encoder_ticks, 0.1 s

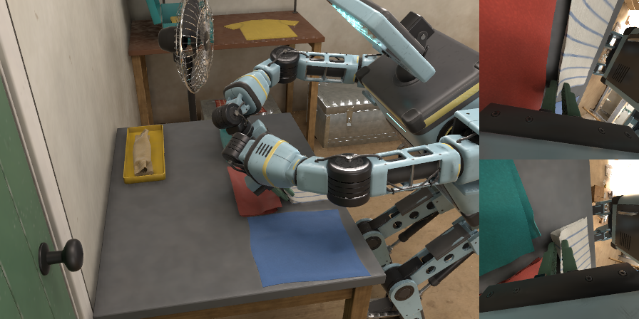R joints 132 23 -108 72 -50 104 -42, 494 -152 785, -66 0 -75, -75 0 66, 11. L joints 125 10 -96 63 124 -108 -33, 495 54 785, -64 0 -76, -76 0 64, 11. Torso joints 252. Base. Camera 789 1066 1554, -13 -84 -53, -99 17 -2
3547,2305,817,2872,1478,3237,1570,11,3466,2162,960,2769,3457,822,1673,11,252,0,0,2048

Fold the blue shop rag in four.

3551,2306,818,2876,1474,3234,1570,11,3470,2161,960,2770,3453,824,1675,11,252,0,0,2048
